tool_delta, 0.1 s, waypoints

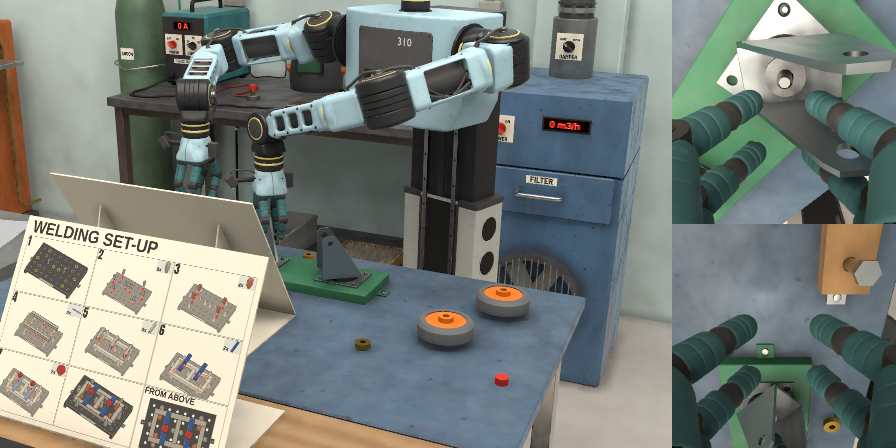R -293 557 1795, 0 100 0, 41 0 91, 30, tips 19 -23 131, 19 23 131, -19 23 131, -19 -23 131. L -133 602 1707, -1 100 0, -26 -1 97, 24, tips 19 20 131, 19 -20 131, -19 -20 131, -19 20 131. Base. Camera 1495, 0 33 95, 100 -1 0

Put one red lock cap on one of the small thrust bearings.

R499500500500500501501t500500500i500500500m500500500r500500500 L489466450501493479506t500503500i500497500m500496500r500504500 B501500499
